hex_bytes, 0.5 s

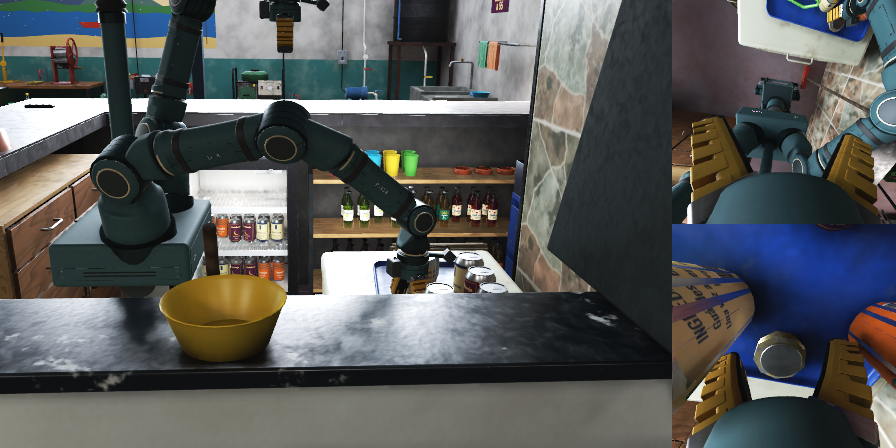R 171 572 1240, -2 100 0, 38 1 -93, 75. L -113 48 1433, 0 100 0, 6 0 -100, 87. Camera 1469, 0 30 95, 100 -1 0

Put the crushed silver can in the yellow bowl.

7307BD85B8167F7AF327F800800800800800800009
